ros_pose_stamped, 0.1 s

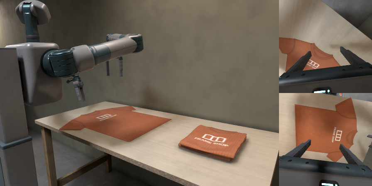R 614 14 356, 0 0 -100, 0 100 0, 128. L 616 446 111, -2 -34 -94, 74 63 -24, 128. Base. Camera -419 -1070 503, 76 62 -19, 63 -78 -3
right_pose: {position: {x: 0.6143, y: 0.0135, z: 0.3565}, orientation: {x: 0.000, y: -1.000, z: 0.001, w: 0.001}}
right_gripper: {position: 0.1280}
left_pose: {position: {x: 0.6158, y: 0.4465, z: 0.1113}, orientation: {x: 0.401, y: 0.900, z: -0.160, w: 0.060}}
left_gripper: {position: 0.1280}
base: {forward: 0.0000, left: 0.0000, turn_left: 0.000}

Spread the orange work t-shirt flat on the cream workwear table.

right_pose: {position: {x: 0.6142, y: 0.0134, z: 0.3568}, orientation: {x: 0.000, y: -1.000, z: 0.001, w: 0.001}}
left_pose: {position: {x: 0.6618, y: 0.4017, z: 0.0972}, orientation: {x: 0.505, y: 0.853, z: -0.125, w: 0.052}}
base: {forward: 0.0001, left: 0.0000, turn_left: 0.000}
